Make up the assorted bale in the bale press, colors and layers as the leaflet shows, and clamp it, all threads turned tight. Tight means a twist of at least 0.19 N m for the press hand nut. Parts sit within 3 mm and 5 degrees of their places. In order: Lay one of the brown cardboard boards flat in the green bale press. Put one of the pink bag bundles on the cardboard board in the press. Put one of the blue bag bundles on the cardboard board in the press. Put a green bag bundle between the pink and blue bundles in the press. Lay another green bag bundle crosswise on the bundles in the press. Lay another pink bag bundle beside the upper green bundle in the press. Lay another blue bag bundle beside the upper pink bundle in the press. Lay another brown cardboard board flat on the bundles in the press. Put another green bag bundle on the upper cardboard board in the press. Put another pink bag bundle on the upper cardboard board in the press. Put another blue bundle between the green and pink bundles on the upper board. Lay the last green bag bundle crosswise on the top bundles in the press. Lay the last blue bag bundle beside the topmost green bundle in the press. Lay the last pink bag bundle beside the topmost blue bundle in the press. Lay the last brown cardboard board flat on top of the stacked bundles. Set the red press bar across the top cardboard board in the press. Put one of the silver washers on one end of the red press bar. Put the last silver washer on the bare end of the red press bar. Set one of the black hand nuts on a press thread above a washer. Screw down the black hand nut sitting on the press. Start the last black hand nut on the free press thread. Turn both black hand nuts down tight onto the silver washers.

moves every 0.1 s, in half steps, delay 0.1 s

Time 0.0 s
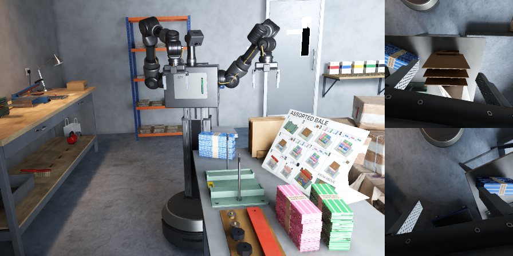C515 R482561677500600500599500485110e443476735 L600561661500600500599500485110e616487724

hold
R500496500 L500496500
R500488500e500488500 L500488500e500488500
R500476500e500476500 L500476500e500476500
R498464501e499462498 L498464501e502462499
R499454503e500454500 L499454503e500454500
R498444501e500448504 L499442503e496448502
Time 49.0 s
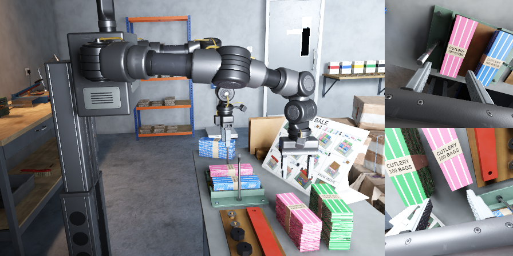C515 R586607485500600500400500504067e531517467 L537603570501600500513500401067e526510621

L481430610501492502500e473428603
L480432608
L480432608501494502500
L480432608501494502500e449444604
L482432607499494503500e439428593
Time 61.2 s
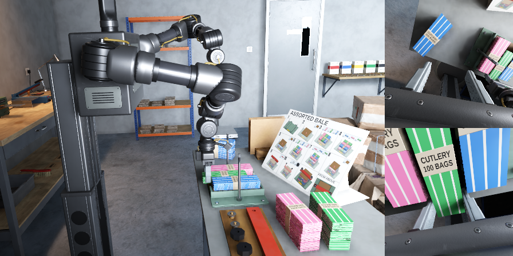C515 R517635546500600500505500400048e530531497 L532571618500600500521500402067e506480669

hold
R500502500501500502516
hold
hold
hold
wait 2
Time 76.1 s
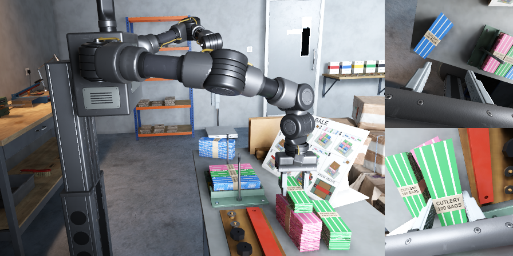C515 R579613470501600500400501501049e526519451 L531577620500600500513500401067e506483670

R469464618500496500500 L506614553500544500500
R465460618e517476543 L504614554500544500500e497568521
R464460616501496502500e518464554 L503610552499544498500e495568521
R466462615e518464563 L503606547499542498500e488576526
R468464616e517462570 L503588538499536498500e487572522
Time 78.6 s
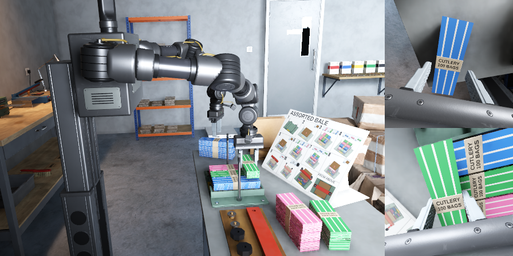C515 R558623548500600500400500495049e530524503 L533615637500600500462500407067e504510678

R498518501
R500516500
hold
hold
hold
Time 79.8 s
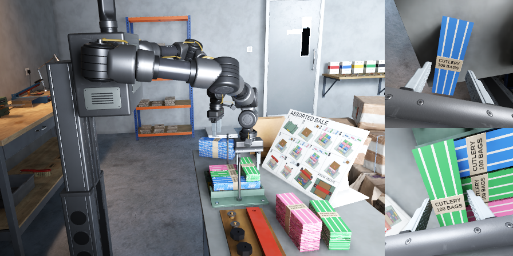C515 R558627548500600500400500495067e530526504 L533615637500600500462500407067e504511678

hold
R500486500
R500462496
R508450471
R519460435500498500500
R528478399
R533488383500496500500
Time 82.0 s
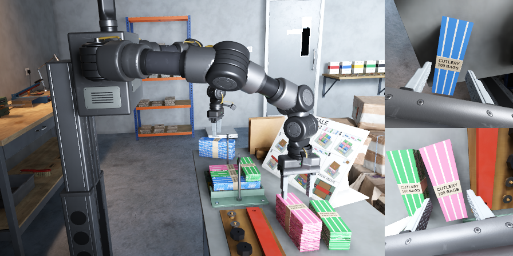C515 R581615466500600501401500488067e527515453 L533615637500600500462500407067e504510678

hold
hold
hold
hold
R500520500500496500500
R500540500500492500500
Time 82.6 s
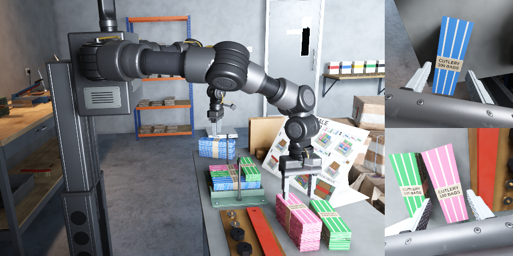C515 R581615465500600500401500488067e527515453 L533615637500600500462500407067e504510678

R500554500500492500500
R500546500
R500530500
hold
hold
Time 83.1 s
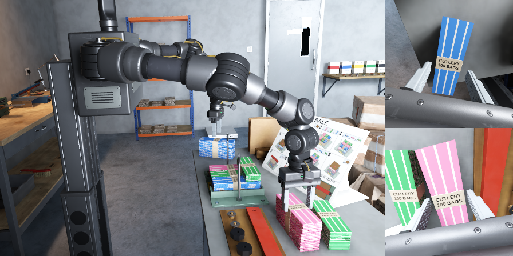C515 R581624465500600500401500484067e528522456 L533615637500600500462500407067e504510678

hold
hold
R500500500500500500480
hold
hold
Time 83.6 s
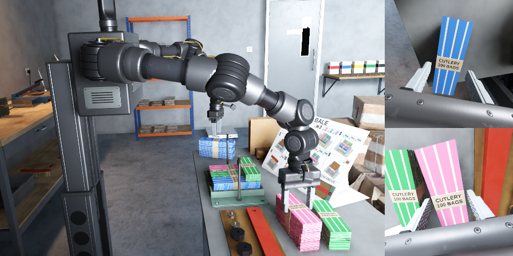C515 R581625465500600500401500484064e528522456 L533615637500600500462500407067e504510678

hold
hold
R500498500500500500491
R500492500
R500472500500500500496
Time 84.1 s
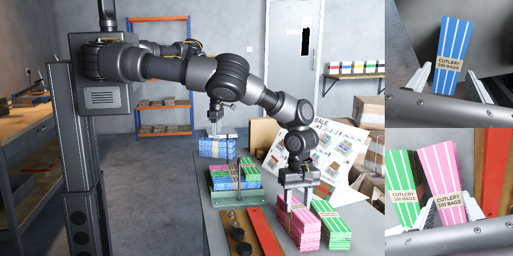C515 R581624465500600500401500484049e528522456 L533615637500600500462500407067e504510678

R496448506
R486428529
R471420554500502500500
R460424578500504500500
R454432588
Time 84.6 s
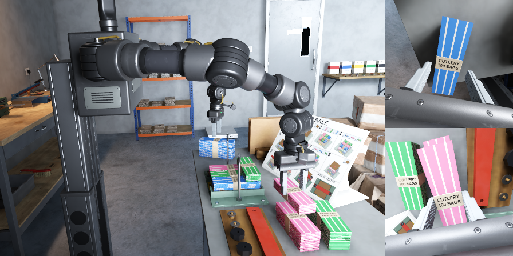C515 R578611472501600500401501485050e527513452 L533615637500600500462500407067e504510678

R452438593
R453438595501504502500
R453438595
R451440596501504502500
R450442596500504500500e509456545
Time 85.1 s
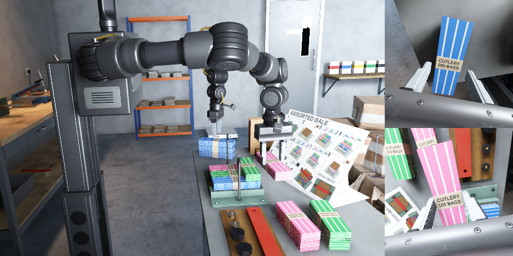C515 R567596494501600500401501488050e527503453 L533615637500600500462500407067e504510678

R449448599e509448554
R450460601500504500500e510454564
R447474604501504502500
R445490605
R446498607501504502500
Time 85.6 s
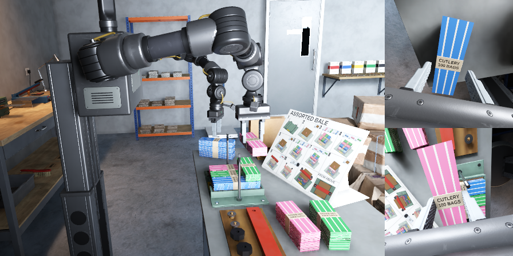C515 R554586518501600500400501491050e529494466 L533615637500600500462500407067e504510678

R447502609500504500500e509496589
R446506607500504500500e503486597
R450524596e502502593
R457548579500502500500e502528577
R474582546
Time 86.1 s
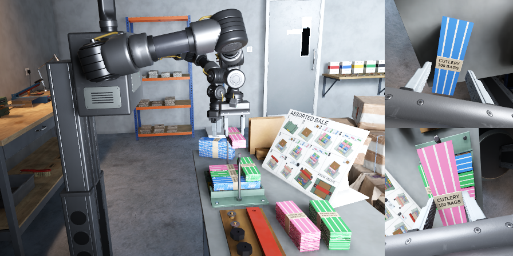C515 R542589543500600499400500494050e531493487 L533615637500600500462500407067e504510678

R491604518
R500616500
R503614496
R499594498
R498568501
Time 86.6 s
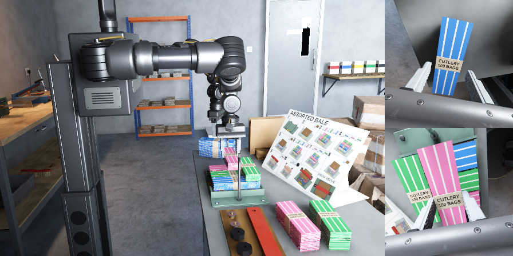C515 R540614547500600500400500494050e532511495 L533615637500600501462500407067e504510678

R498536501
hold
hold
hold
hold
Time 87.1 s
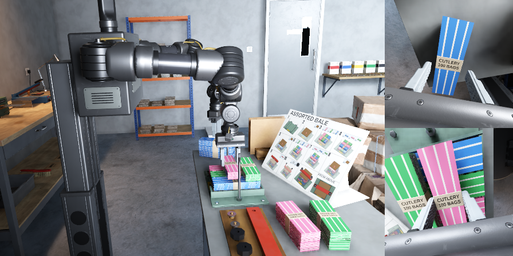C515 R540621547500600500400500494050e532518497 L533615637500600500462500407067e504510678

R500506500 L499520498497496499500
R500514500503502501500 L500540500497492499500
R500520500 L498552501
R502516499 L500546500
L499528498
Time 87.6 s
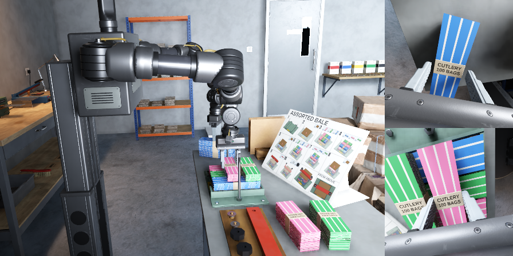C515 R540623547500600501400500495050e532520496 L533622637500600499466499406067e505515677

hold
R497500499
L500500500
hold
R500500500500500500512
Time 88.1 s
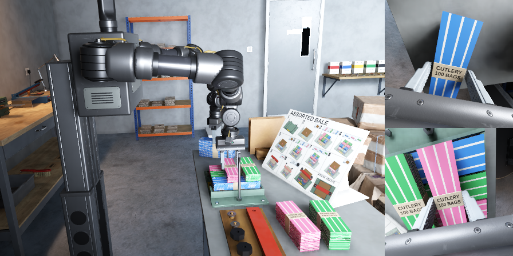C515 R540624547500600501400500495050e532521496 L533625637500600499466499406067e505517677

hold
hold
hold
hold
hold
R499500498500500491500
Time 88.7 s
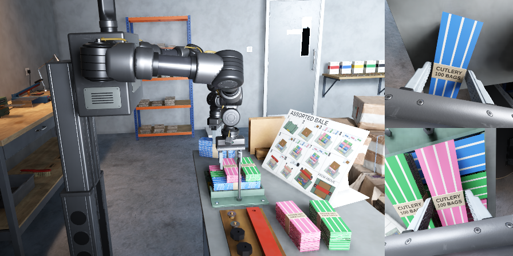C515 R540624547500600501400500495062e532521496 L533625637500600499465499406067e505517677

R499496498500500478500
R497492499502500468500
R498488501502500468500
R500490500503500474500
R503496501
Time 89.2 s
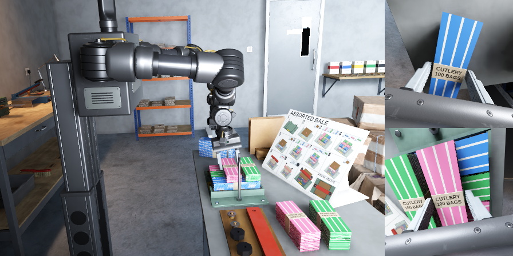C515 R540623547517598501402517495062e532520496 L533625637500600499465499406067e505517677

R509500500500500496500
R513500500
R513500500
R512500501
R509500500
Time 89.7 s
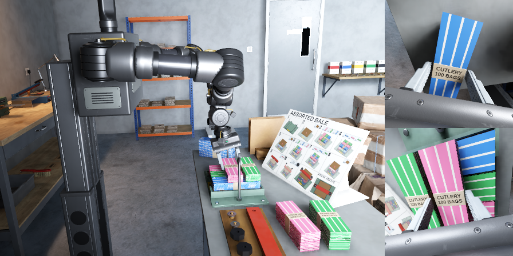C515 R542622547523597502403523495062e532520496 L533625637500600499465499406067e505517677

hold
hold
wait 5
L500500500500500500480
hold
hold
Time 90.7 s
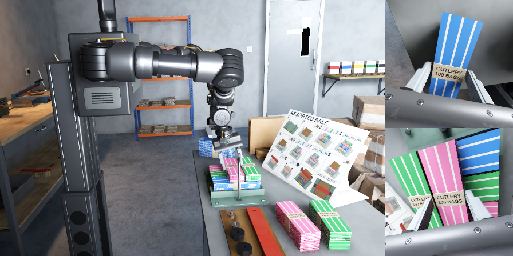C515 R543622547523597502403523495062e532520496 L533625637500600499465499406067e505517677

hold
hold
hold
R496488497 L499498498
R493466495 L499496498
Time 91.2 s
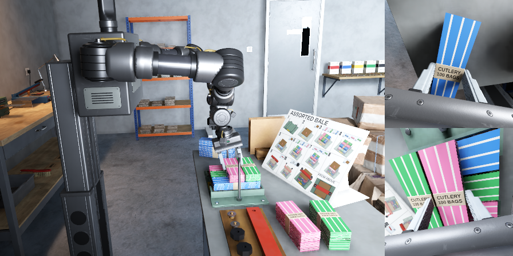C515 R543622547523597502403523495062e532520496 L533625637500600499466499406051e505517677

R498440483 L499482498500500500495
R512420461499500503500 L499460498500498500500
R525412438500502504500e504422436 L497438481500488500500
R533410428499502507500 L495422453500472500500
R537416421499502507500e496452455 L491422424501454502500e530456465
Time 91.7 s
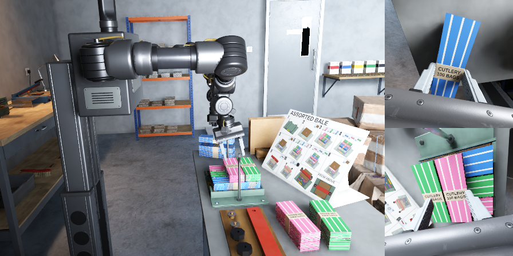C515 R544608541522598502403522495062e533509488 L533618636501600499468499405050e504514678

R540422415499502507500e488440412 L493428405501442502500e544458449
R543442407502502508500e484450405 L491436397501438502500
R548464398502500508500e481466409 L490440395500436500500
R550488395500502509500e482488419 L490436394500434500500
R549508393500502509500 L490438394500434500500
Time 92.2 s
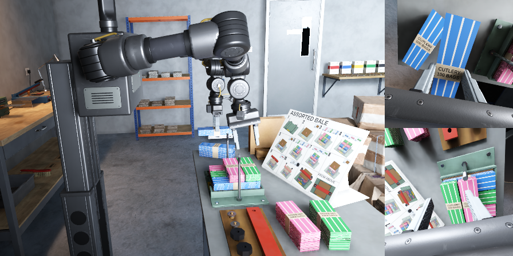C515 R554592520516599501401516497062e530495467 L531602615500600500512500401049e513504666

R549528397500502509500 L490440394501434502500e541454411
R547546401499502507500 L491444393500432500500e536444397
R545560406499502507500 L490454391500430500500e532452397
R543568407499502507500 L488468385498428501500e528476395
R543566412499502507500 L487482384498426501500e524482386
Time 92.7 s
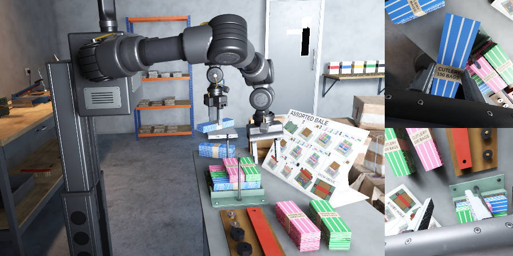C515 R566600496509600501400509498062e527500453 L529588590501600500563500422049e522494644

R543566412499502507500 L487494379498424501500e519486377
R543566412498502505500 L490500380500424500500e515494381
R542568410498502505500e502568504 L489504378500424500500e510512381
R538558423500502504500 L489516387500428500500e506524394
R529544441500502504500 L490536402500438500500
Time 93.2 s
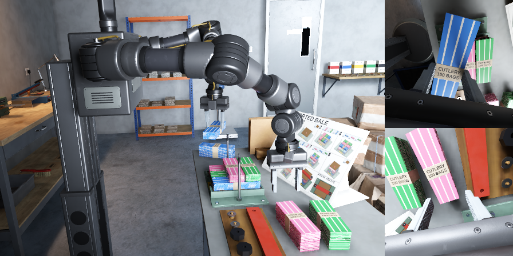C515 R576616474502600500400502499062e527513452 L526586561500600501596500474049e527492616

R518526464 L493564432499456498500
R508512485 L497592466497476499500
L499610494
L500618504
L500606504
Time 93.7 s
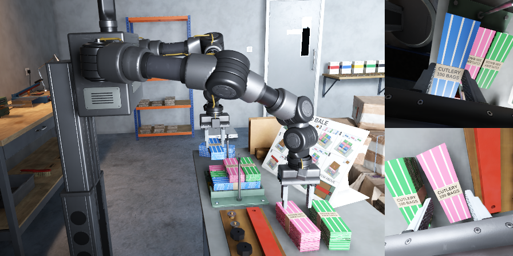C515 R580622465500600500400500500062e528520455 L525603546500600500600500506049e527507600

L501582502
L500550500
L498524501
L498506501
hold
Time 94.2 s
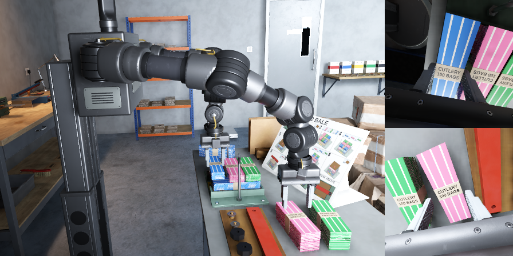C515 R580622465500600500400500500062e528520455 L525621546500600500600500506049e527521599

hold
L500506500
L500514500
L500518500
L499516503
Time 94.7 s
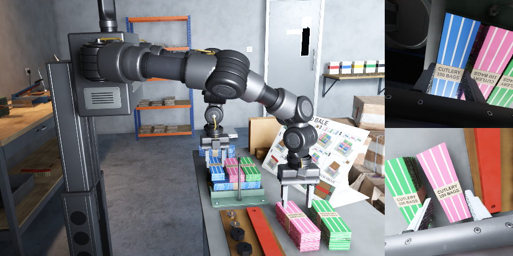C515 R580622466500600500400500500062e528520455 L525622546500600500600500506049e526522599

hold
hold
L500500500
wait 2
L500500500500502500512
hold
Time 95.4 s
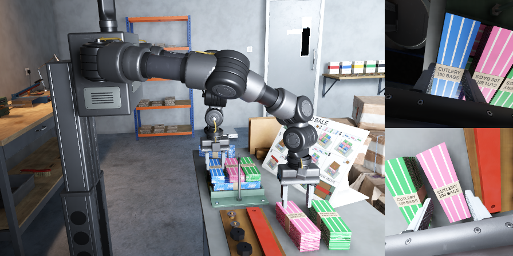C515 R580622466501600500400501500062e528520455 L525624546500600500600500506049e526523598

hold
hold
L500498500501498493500
L498494501503498479500
L498492501502500468500
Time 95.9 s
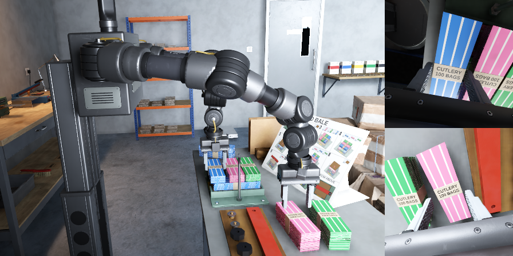C515 R580622466500600500400500500062e528520455 L525624546503600500600497505061e526523598

L497490499500502464500
L499492498500500473500
L502494499502500486500
L507498501
L513500503
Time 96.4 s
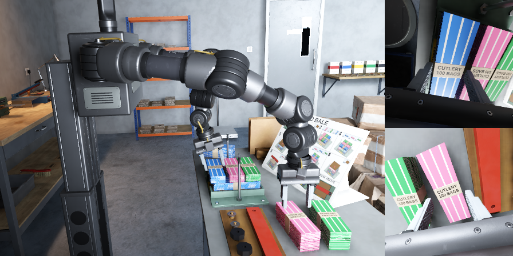C515 R580622466501600500400501500062e528520455 L525622546524597501597476505061e525522594

L514502502
L513500503
L507500501
hold
L502500499
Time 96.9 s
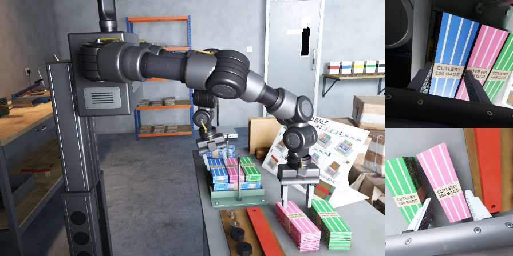C515 R580622466501600500400501500062e528520455 L527622547523597502597477505062e526522594

hold
hold
L493478504497504499500
L487460511493510499500
L480462532478532500500
L475480557462554501500
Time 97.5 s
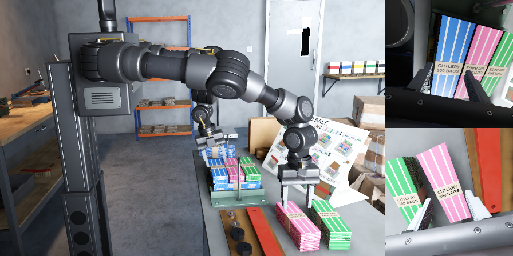C515 R580622465500600500400500500062e528520455 L526618548524597497597476501061e526519597

L474492578455566495500
L478496587454566487500e456544754
L486496585459558476500e425556745
L497494584463546462500e394566727
L507492586468536449500
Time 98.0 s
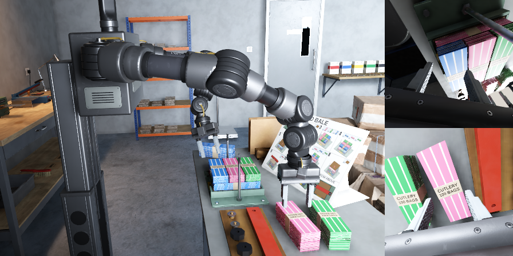C515 R581622466500600500400500500062e528520455 L521616565521587455585461464061e522525647

L523492591480528436500
L537494602491520424500
L553494612511514414500
L565496617531506409500e387556565
L573494616549502411500
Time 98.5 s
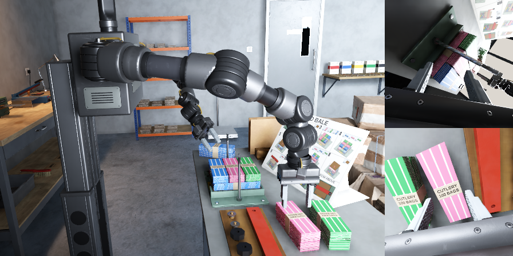C515 R580622466501600500400501500062e527520455 L529614588553562442542422454061e490541685

L574498613565496414500
L574496613575492422500
L569498613584486431500e477568476
L567496612591480441500e493568463
L566496606592478447500e497576450
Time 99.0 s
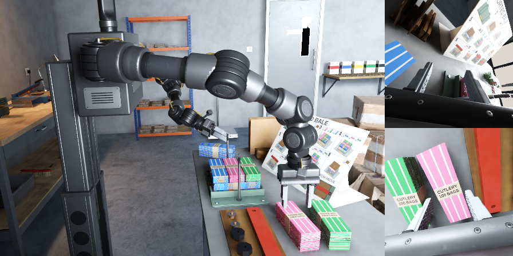C515 R580622466501600500400501500062e528520455 L546612614588541475499448414061e476553688

L576500590582478457500e497570450
L587506571564482468500
L583508546541486480500
L568510524521492489500
L542508508
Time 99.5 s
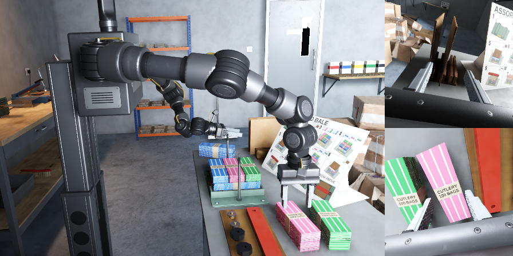C515 R580622466501600500400501500062e528520455 L565613632598520504505499400061e478566678

hold
L503500501
L500498500
hold
L500500500500500500461
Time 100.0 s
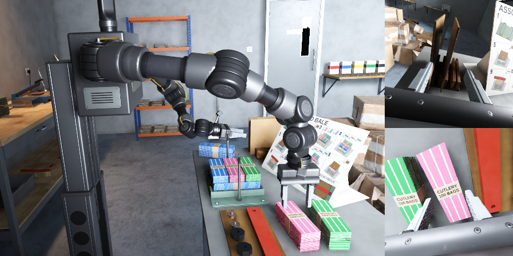C515 R580622466501600500400501500062e528520455 L568614633598519505505500400061e480566676

hold
hold
hold
hold
hold
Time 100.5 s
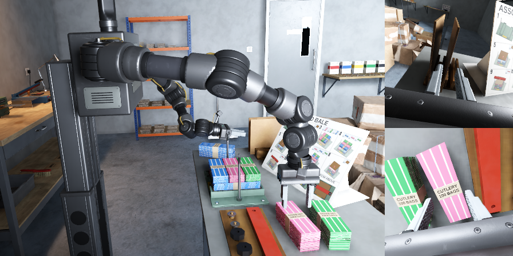C515 R580622466501600500400501500062e528520455 L568614633598519505505500400022e480566676

L506502499
L522504500
L537506502
L544506503
L542508504
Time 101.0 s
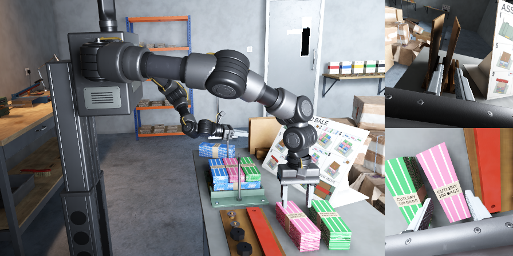C515 R580622466501600500400501500062e528520455 L573615633598519505505500400022e481566675

L537508502
L530506501
hold
L505500502
hold
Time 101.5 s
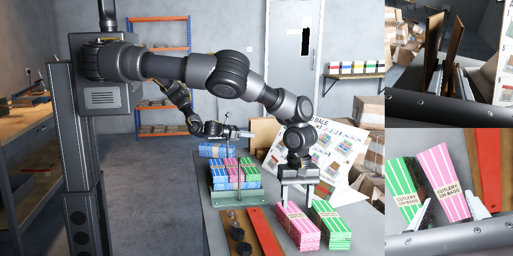C515 R580622466501600500400501500062e528520455 L580616633598519505505500400022e484566672

hold
L500500500500500500478
hold
hold
hold
L498498501
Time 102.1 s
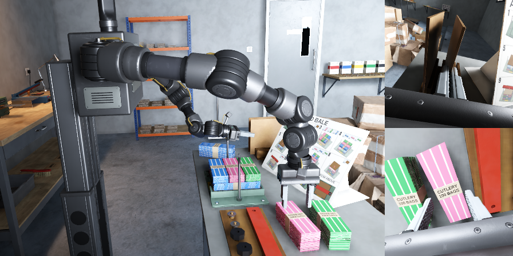C515 R580622466501600500400501500062e528520455 L580616633598519505505500400003e484566672

L498478501
L497454499e506472521
L484434499
L462432496
L428446495
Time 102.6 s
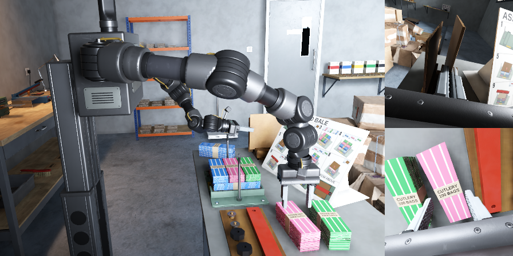C515 R581622466500600500400500500062e528520455 L578608633598519505505500400003e485562676

L399460494499500498500
L380474493497500499500e427534523
L378476489493500499500e405550516
L386474474471500496500e397556509
L393468455444500494500e396558498
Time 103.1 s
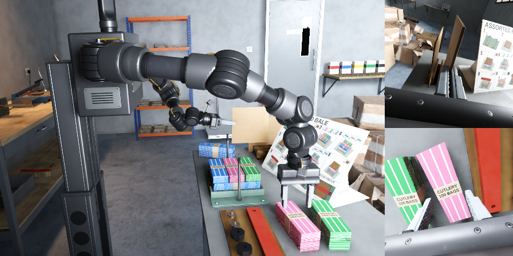C515 R580622466500600500400500500062e528520455 L553599631598520504505497400003e471565683

L405462435416500493500e394562484
L414458422395498492500e384570468
R500500500 L418456416386498492500e389568457
L420456415384500491500e398564448
L422456414384500491500e413558441
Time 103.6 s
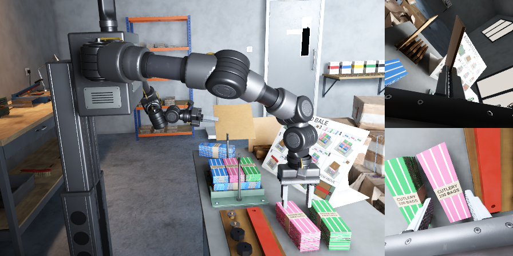C515 R580622466500600500400500500062e528520455 L532590614599514492504428430003e446580678

L425458412389500493500e428556431
L440470402410500493500e451560410
L462488392439500494500
L482506379467500496500
L498516374
